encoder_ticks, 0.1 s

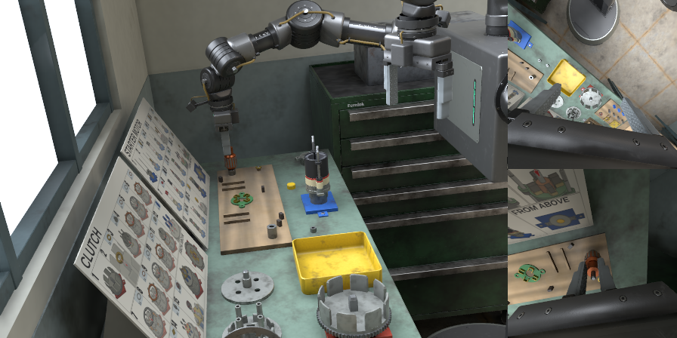R joints 108 18 -135 52 -68 37 -56, 673 -334 892, 0 0 -100, 1 -100 0, 20. L joints 162 41 -113 130 -78 58 -158, 320 271 1160, 0 0 -100, -47 88 0, 110. Torso joints 635. Base. Camera 638 1266 1490, -2 -92 -39, -99 6 -10
3276,2248,510,2638,1272,2472,1411,20,3897,2509,766,3523,1164,2710,255,110,635,0,0,2048

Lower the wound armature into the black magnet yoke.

3285,2246,506,2636,1264,2481,1407,0,3897,2510,766,3524,1164,2710,256,110,636,0,0,2048
